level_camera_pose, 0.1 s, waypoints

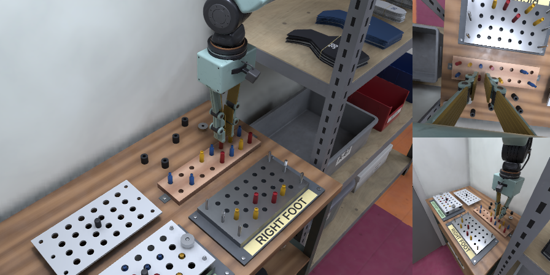R 57 745 842, 1 100 -2, -72 0 -70, 20. Base. Camera 1688, 1 68 74, 100 -1 0
R514686460501600498428500430020 B500500500

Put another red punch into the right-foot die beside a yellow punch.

R513691463500600500428500430020
